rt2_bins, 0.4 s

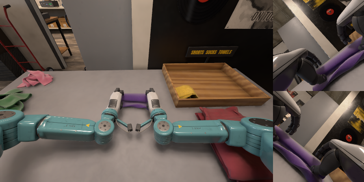R 577 -62 862, 72 9 -69, 69 0 72, 35, tips 15 22 124, 21 71 126, 4 71 125. L 576 80 862, 72 -10 -69, -70 0 -72, 35, tips 15 -22 124, 21 -71 125, 4 -72 125. Base. Head 0 43. Camera 187 0 1282, 73 0 -68, 0 -100 0

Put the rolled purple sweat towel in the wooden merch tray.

0 110 129 140 130 142 130 181 128 130 128 128 126 127 128 127 128 110 128 140 128 141 129 187 128 122 127 128 132 128 128 130 128 128 128 128 128 128
